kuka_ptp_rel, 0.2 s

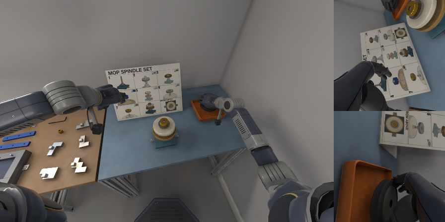R joints 45 45 -59 71 47 -45 -66, 668 -270 55, 55 -33 -77, 52 85 0, 96, tips 15 -13 123, 21 109 123, 4 106 125, -13 99 122, -28 98 105. L joints 70 99 -87 121 61 -54 -2, 492 242 242, 45 43 -78, -62 78 7, 75, tips 15 -1 124, 24 -92 125, 6 -92 126, -10 -41 66, -22 -39 59. Torso joints 623. Base. Head 0 49. Camera 112 0 631, 66 0 -75, 0 -100 0

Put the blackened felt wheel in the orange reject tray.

R: PTP_REL {A1 0.21, A2 -0.85, A3 -1.74, A4 -2.11, A5 0.75, A6 3.07, A7 -1.14}
R: GRIP(90.2)
L: GRIP(76.0)
